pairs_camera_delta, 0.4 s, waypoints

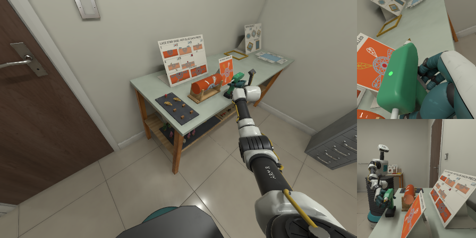R 372 -240 802, -47 -35 81, 88 -29 38, 54, tips 15 8 124, 21 76 126, 4 77 126, -13 75 122, -28 72 109. Base. Camera 502, 6 -67 -74

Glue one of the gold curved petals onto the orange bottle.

position x=+0 y=+0 z=+0 grip=+22 thumb thumb_x=+1 thumb_y=-6 thumb_z=+0 index index_x=+0 index_y=+16 index_z=+0 middle middle_x=+0 middle_y=+15 middle_z=-1 ring ring_x=+0 ring_y=+17 ring_z=+0 little little_x=+0 little_y=+21 little_z=-1 | base forward=+0 left=+0 turn_left=+0.0
